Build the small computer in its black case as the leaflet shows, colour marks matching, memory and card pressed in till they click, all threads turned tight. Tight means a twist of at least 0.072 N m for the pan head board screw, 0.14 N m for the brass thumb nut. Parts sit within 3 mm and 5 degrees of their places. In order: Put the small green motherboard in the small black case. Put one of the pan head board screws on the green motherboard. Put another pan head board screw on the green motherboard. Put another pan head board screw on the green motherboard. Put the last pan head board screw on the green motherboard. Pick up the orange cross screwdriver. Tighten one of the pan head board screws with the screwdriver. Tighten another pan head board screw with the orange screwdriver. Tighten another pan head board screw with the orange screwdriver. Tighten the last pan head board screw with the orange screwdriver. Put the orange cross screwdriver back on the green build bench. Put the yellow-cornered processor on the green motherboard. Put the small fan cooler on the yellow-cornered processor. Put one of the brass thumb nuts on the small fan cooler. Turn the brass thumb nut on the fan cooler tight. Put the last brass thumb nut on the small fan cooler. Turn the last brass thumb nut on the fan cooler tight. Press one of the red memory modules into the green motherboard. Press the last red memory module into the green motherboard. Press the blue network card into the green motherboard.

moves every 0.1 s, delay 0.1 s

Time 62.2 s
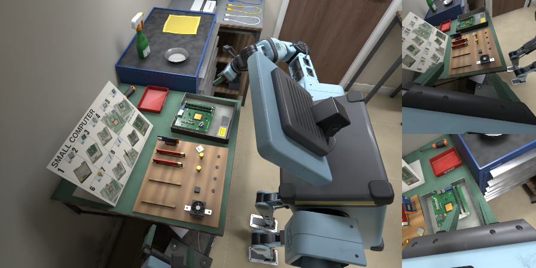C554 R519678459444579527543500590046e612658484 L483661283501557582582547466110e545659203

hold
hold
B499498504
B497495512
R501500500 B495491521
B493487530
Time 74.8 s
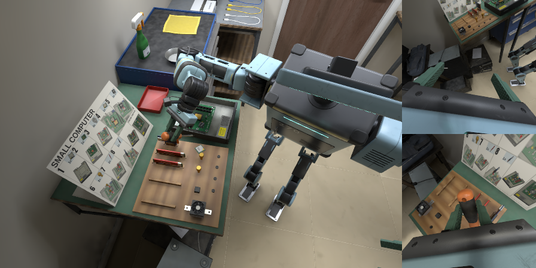C554 R471678376453579459434500576033e485657471 L618661273425557533563547562110e716659299

B506509479
B508513470
B510516462
B512520455
B514523448
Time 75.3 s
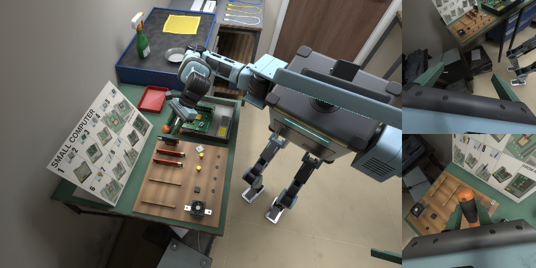C554 R471678387449579465444500583033e496657480 L605661267430557542570547554110e705659280

B517525441
B518527436
B520529431
B521531426
B522533423
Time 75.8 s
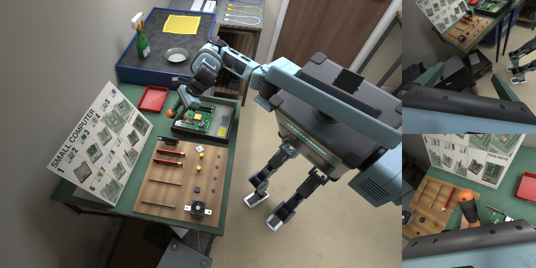C554 R475678408442579479467500594033e523657491 L575661258442557559581547534110e675659246

B522534421
B523534419
B524534418
B524534418
B523534420
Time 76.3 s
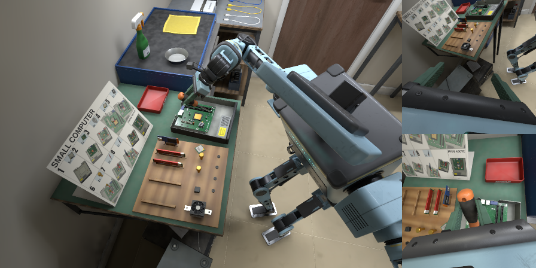C554 R487678431438579498497500600033e558657496 L536661258463557573588547508110e628659216

B522533422
B521532425
B520530429
B519528433
B517526439
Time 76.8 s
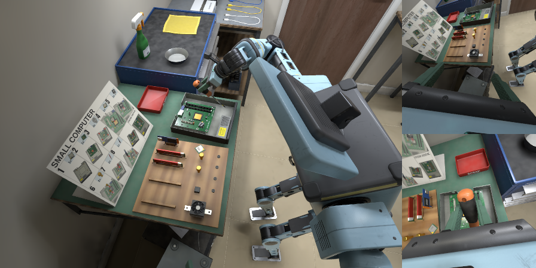C554 R503678448440579515525500597033e590657491 L503661268485557581587547483110e580659203

B515524445
B513521452
B511517460
B509514467
B506511475
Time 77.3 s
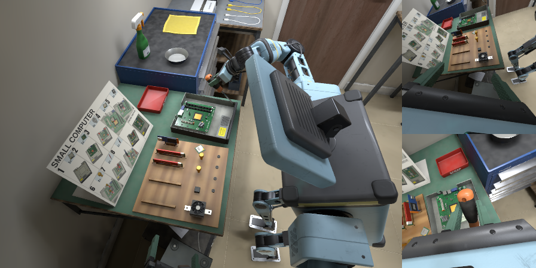C554 R515678456444579525541500591033e608657484 L484661279499557582583547468110e548659201

B504507483
B502503492
hold
hold
hold
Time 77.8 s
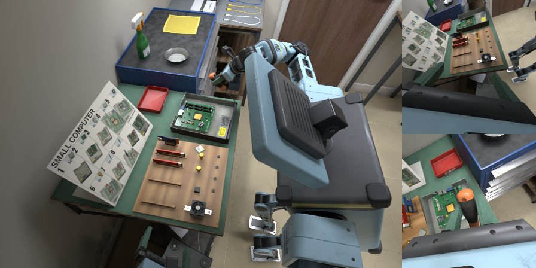C554 R518678458444579527544500590033e611657482 L481661282502557582582547466110e543659202

hold
hold
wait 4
L500499500
L500498499500499499500
L500498499
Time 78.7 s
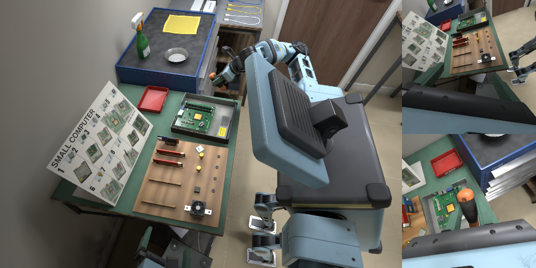C554 R518678458444579527544500590033e611657482 L481661282502557582582547466110e543659202

L500498499500498499500
L500497499500498499500
L501496499500498499500e502494498
L501496498500497499500
L500495498500497499500
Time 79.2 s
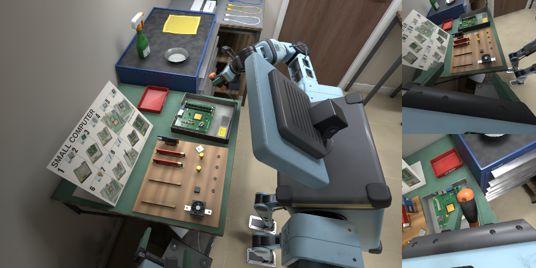C554 R518678458444579527544500590033e611657482 L481659281500557582584545469110e544657201

L500496498500497498500
L500495498500496498500e503495498
Re501498500 L501494497500496498500e505493498
Re500500500 L501493496500496498500e505494498
L501494496500495497500e505497499
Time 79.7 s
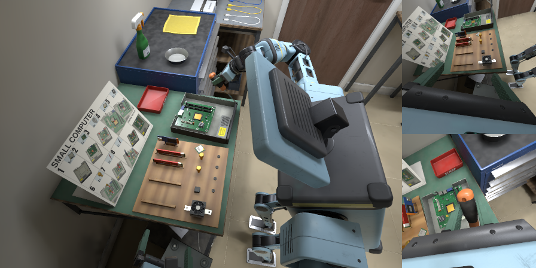C554 R518678458444579527544500590033e611657482 L481656280496557582587542475110e546655200

L501493496501495497500e506496498
Re500499500 L501493496501495497500e506495497
L501493496501494497500e507496498
L501493495502494497500e507498498
L501492495502494497500e507498498
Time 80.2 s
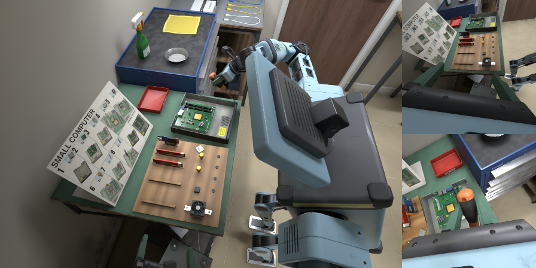C554 R518679458444579527544500590033e611657482 L482653277491557582592537485110e550653199

L501492495502494496500e509497498
L502492494502493496500e508498497
L502491494503493496500e509500497
L502492494504493496500e507500498
L502492494504493495500e508500498
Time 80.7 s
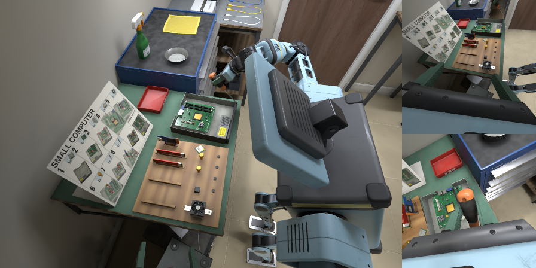C554 R518678458444579527544500590033e611657482 L483648274485554583595530498110e554653197

L502493494504493495500e508501498
L502492495505494495500e508502498
L502492495506494495500e508504498
L503492496506494494500e508505498
L503493496506494494500e506506497
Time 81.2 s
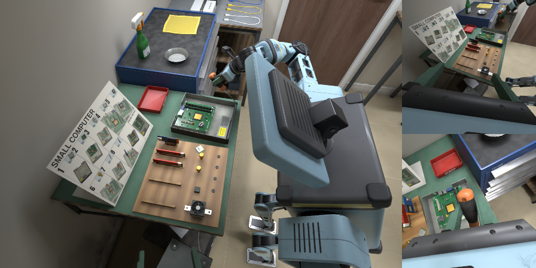C554 R518678458444579527544500590033e611657482 L484644271479547586597520512110e558654195

L502492497507494494500e506506498
L502493497507494494500
L503492498507495494500
L503492499508496493500
L503492501508496493500e504506498
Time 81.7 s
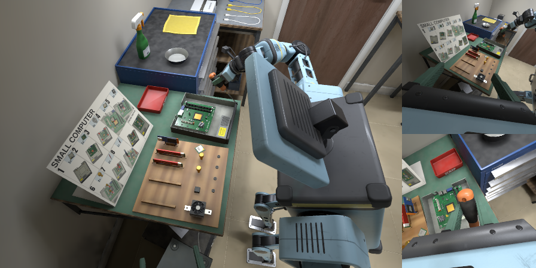C554 R518678458444579527544500590033e611657482 L486640270476539589597506524110e561657194

L503493502508496493500e503507499
L503492503509497493500e503506499
L502492503509498493500
L503492505508499493500
L503492507508499492500
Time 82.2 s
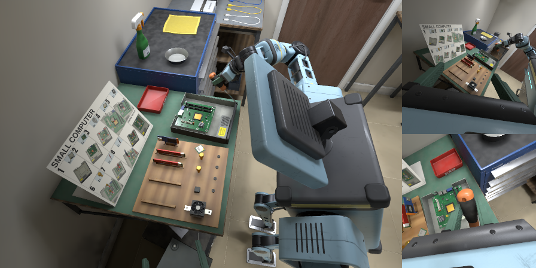C554 R518678458444579527544500590033e611658482 L487635271475528593595488529110e562660194

L503492508508500492500
L503491509508500492500
L504491511508501493500
L504490512508502493500e498497500
L504490513507502492500e497495501
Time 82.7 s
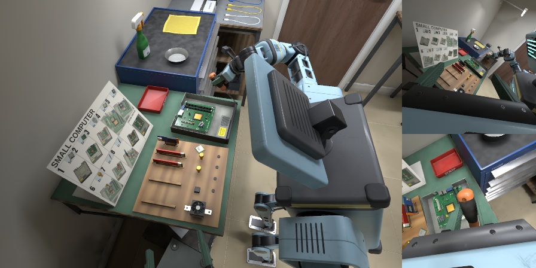C554 R518678458444579527544500590033e611658482 L489630276479517596592471525110e561659194

L505490514506503492500e496494501
L506490515506503492500e495493502
L506490515505504493500e495491502
L507489516505504493500
L507490517504504492500
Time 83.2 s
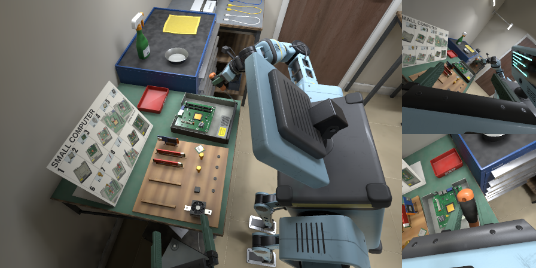C554 R518678458444579527544500590033e611657482 L492625284487508599588455515110e559654195

L506491519503504492500
L505492520503504492500
L503495523502504492500
L501499526500504491500
L500502529499504491500
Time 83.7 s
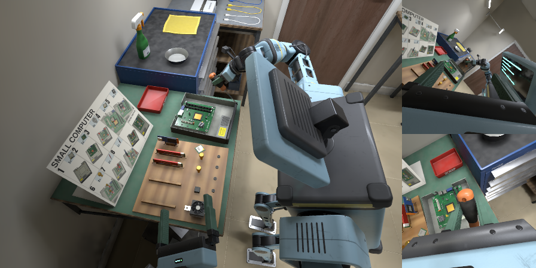C554 R518678458444579527544500590033e611657482 L494621295496505600581441506110e553648198

L499505533498503491500
L498508537497503491500
L498510540495503491500
L499512542494502492500
L501513542493501494500
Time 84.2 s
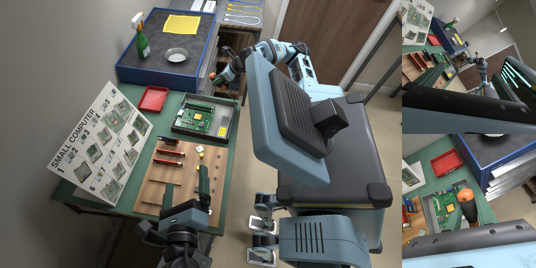C554 R518678458444579527544500590033e611657482 L493625315503512599569428506110e541636207

L503514541492501495500
L504514540492501495500
L505514539492501496500
L506515536492500498500
L507514534492500499500
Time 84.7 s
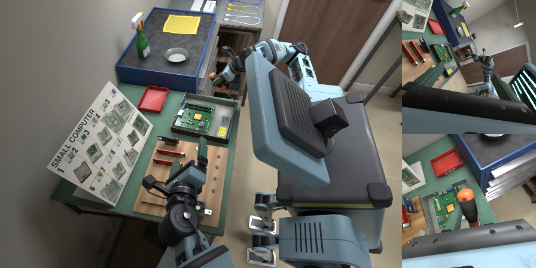C554 R518678458444579527544500590033e611657482 L495632338508526596563424516110e531623221

L508514531492500499500
L507514529492499499500
L507514526493499500500e493486524
L507514524493499501500e492491522
L507514521493499501500e492494520
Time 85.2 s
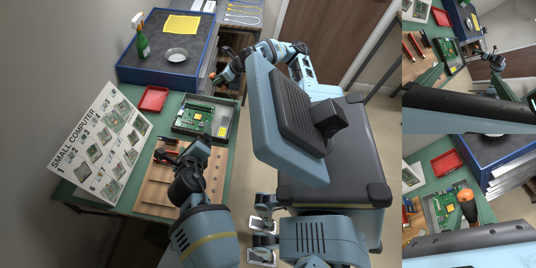C554 R518679458445579527544500590033e611658482 L499641354507540592561426527110e526614234

L506512518494499501500e492495518
L505512516494499501500e494494517
L504511514495499502500e495495515
L504510512495499502500e494499513
L503509510495498501500e490507509
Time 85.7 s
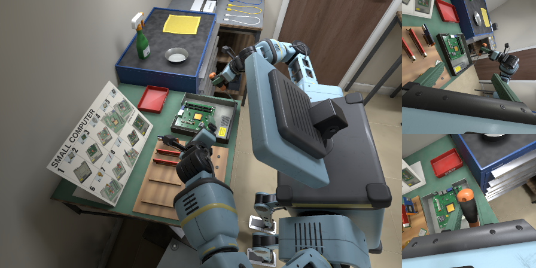C554 R518678458444579527544500590033e611657482 L502648364504550586562431537110e522612243

L502508508496498501500
L502507506497499501500
L502506505498500502500
L501505504498500501500
L501503503
